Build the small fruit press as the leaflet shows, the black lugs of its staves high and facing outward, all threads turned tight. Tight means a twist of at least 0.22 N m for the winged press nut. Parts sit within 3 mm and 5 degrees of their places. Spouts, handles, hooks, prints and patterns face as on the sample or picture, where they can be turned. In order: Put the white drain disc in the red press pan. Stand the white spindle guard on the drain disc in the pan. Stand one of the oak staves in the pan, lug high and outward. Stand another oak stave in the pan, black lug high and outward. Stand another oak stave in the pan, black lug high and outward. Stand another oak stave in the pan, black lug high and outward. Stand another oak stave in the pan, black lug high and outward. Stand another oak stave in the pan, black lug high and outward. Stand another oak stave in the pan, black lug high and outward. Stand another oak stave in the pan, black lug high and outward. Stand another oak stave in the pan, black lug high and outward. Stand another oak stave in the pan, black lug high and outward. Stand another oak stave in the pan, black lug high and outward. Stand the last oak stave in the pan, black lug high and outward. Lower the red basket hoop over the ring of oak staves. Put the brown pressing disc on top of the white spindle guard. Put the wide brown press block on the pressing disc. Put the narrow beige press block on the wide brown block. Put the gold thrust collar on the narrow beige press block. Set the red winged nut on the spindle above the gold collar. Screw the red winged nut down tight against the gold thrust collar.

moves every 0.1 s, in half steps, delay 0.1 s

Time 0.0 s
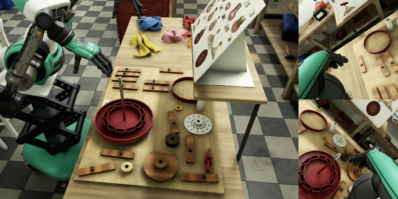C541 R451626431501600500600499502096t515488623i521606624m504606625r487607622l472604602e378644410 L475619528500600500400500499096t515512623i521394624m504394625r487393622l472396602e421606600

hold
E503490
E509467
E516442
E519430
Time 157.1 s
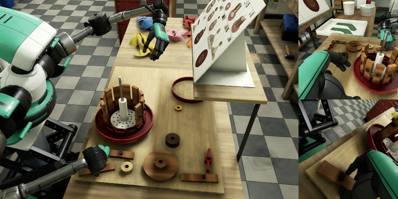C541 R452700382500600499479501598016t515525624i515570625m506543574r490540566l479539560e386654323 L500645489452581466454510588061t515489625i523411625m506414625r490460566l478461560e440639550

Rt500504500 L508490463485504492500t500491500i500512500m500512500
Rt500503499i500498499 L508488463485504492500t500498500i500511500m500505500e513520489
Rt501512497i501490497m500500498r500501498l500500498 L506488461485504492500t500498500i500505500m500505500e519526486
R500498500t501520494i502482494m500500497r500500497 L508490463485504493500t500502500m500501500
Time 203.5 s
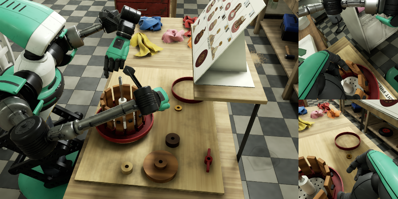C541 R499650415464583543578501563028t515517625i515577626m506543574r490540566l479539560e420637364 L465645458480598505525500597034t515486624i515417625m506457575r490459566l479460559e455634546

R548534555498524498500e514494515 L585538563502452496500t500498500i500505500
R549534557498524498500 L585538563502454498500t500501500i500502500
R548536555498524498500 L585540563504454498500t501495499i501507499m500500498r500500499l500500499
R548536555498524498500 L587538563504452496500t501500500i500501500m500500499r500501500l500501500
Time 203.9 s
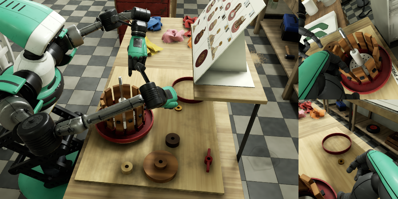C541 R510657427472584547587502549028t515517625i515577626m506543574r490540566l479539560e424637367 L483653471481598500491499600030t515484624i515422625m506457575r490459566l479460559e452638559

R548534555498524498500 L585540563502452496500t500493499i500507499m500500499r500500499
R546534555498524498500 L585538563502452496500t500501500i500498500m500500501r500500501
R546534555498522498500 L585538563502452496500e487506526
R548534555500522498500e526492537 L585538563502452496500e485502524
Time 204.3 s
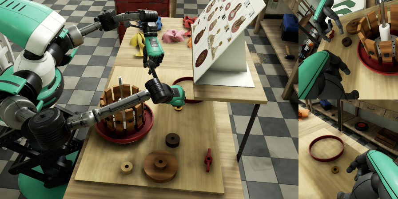C541 R520665439480585550594502534028t515517625i515577626m506543574r490540566l479539560e429637373 L501661484484599495458498591024t515481624i515426625m506457574r490460566l478461559e448642567

R548536553498524498500 L585540563504452496500
R546532555498524498500 L585536561504452496500
R546536555498524498500 L583540561502452496500
R548534555498524498500 L585540561502452496500
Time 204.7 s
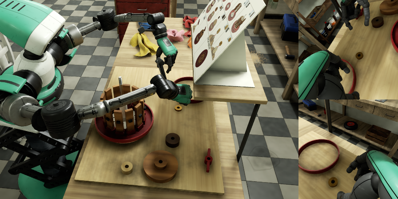C541 R530672450489585551598502519028t515517625i515577626m506543574r490540566l479539560e435636382 L519669497488599492429498571027t515483624i515423625m506457574r490460566l478461559e446643570

R548534555498524498500 L585540561502452498500
R548534555498524498500 L585538561504452496500
R548534555498524498500e527500578 L585538561504452496500e514500480
R546534553496524496500 L585538559504452496500e515502474
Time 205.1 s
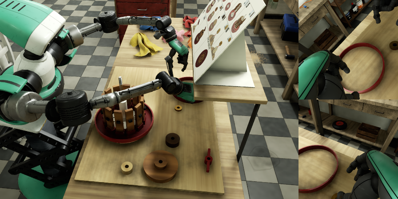C541 R541679462498586551600501502028t515517625i515577626m506543574r490540566l479539560e441637394 L537678510493599490409498542027t515483624i515423625m506457574r490460566l478461559e447645569

R539536546498520496500 L581540555502454496500e521504468
R528542533498514498500 L572544548502460496500
R516540516 L548546531502474498500
R507532505 L519546512502488498500
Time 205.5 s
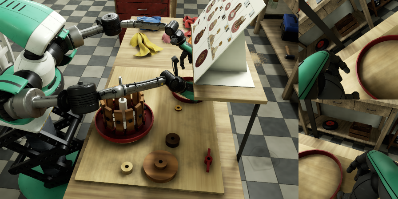C541 R549688470505587550600500490028t515517625i515577626m506543574r490540566l479539560e446639408 L553687521498599489401499513027t515483624i515423625m506457574r490460566l478461559e451646563

R500518498500502500500 L504528500
hold
hold
R500500500
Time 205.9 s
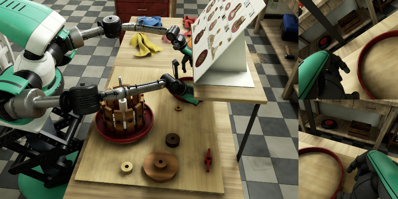C541 R549691470505587550599500489028t515517625i515577626m506543574r490540566l479539560e446641410 L555692522499599489401500511027t515483624i515423625m506457574r490460566l478461559e452648562

R500500500
L500502500
R498506498 L498506498
R498514498500500498500 L496514496
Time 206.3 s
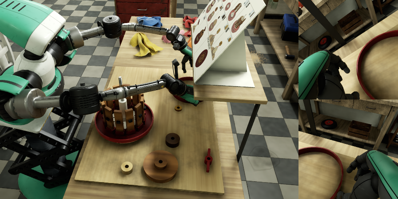C541 R549691470505587550599500489028t515517625i515577626m506543574r490540566l479539560e446641410 L555692522499599489401500511027t515483624i515423625m506457574r490460566l478461559e452648562

R498526498 L498526496
R498532500 L500532498
R498530504 L500528496
R501518508 L497518492
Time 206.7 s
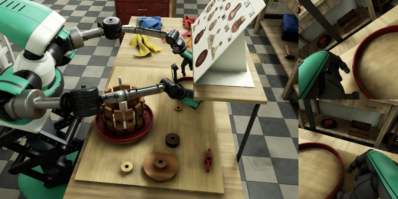C541 R549697470506587550599499489028t515517625i515577626m506543574r490540566l479539560e447643409 L555698521499599489401500511027t515483624i515423625m506457574r490460566l478461559e452651562

R501508512 L497510488
R499502512 L497502488
R499500512 L499500488
R501500508 L499498490
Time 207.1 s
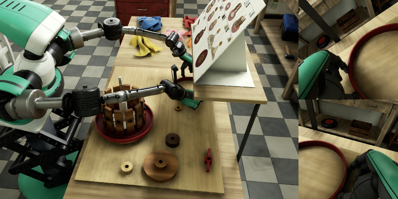C541 R549699472506587550599499489028t515517625i515577626m506543574r490540566l479539560e447645411 L554699519499599489401500511028t515483624i515423625m506457574r490460566l478461559e453652562

Lt501500501
R499500506 Lt501499501
Rt502500500i501499500 Lt502494500i501505500m500500499r500500499
Lt502490498i501509499m500500497r500500497l501499497
R499496506 L499496494t502492499i501508500
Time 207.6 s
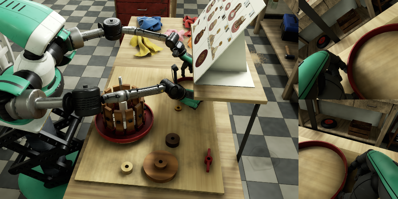C541 R549699473506587549599499489028t514517625i514577625m506543574r490540566l479539560e447645412 L554699519499599490401500510028t513483625i515423625m506457574r490460566l478461559e453651561

R499486506t503501500 L499486492t502496500i501506500m500500497r500500497
R499472506i501499500 L497472490t503500500i501503500m500500497r500500497l500500498
R496452502 L494452487t503501500i501501500m500500497
R489438495502498500500e493466489 L488438479500500500500i501500500r500499498e498468498
